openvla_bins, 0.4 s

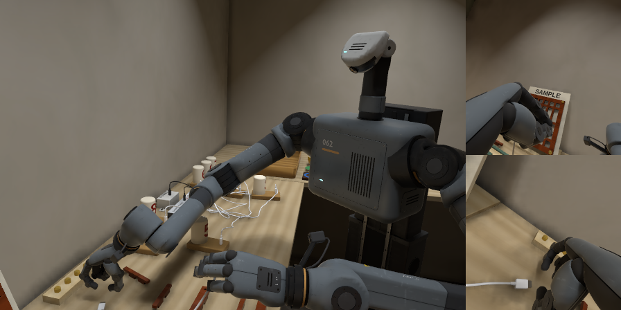R -324 338 886, -4 97 25, -94 -12 32, 15, tips 17 25 108, 26 68 109, 6 44 75, -13 40 67. L -43 194 604, -77 20 61, 63 41 66, 0, tips 18 -40 123, 24 -50 124, 6 -54 125, -14 -43 56. Base. Camera 607, 3 -96 -26

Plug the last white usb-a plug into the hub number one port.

125 152 126 130 87 118 39 128 128 128 128 128 128 128 128 128 128 128 128 128 128 128 126 128 128 0 128 128 128 128 128 128 128 128 128 128 128 128 128 128 128
